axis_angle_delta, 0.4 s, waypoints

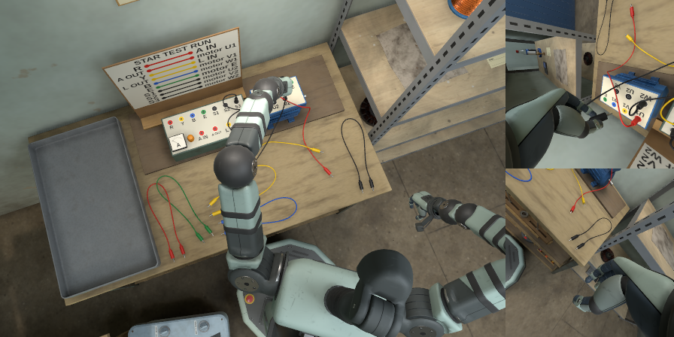R 383 -256 971, -29 -16 -94, 81 49 -33, 17, tips 13 19 104, 12 60 105, 6 36 62, -8 34 55. L 615 289 1125, 38 47 -80, -44 85 30, 1, tips 14 -31 105, 13 -51 106, 5 -38 52, -9 -36 46. Base. Camera 79 207 2268, 23 6 -97, 26 -97 0

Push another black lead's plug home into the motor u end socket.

right position: 0.0 0.0 0.0; thumb: 0.0 0.0 0.0; index: 0.0 0.0 0.0; middle: 0.0 0.0 0.0; ring: 0.0 0.1 0.0
left position: 1.6 -0.7 -5.7; rotation: -0.23 -0.70 0.67 17.0; gripper: 0.0; thumb: 0.1 -1.6 -0.6; index: 0.3 1.7 -0.7; middle: 0.0 0.0 0.0; ring: 0.0 0.0 0.1
base: 0.0 0.0 0.0
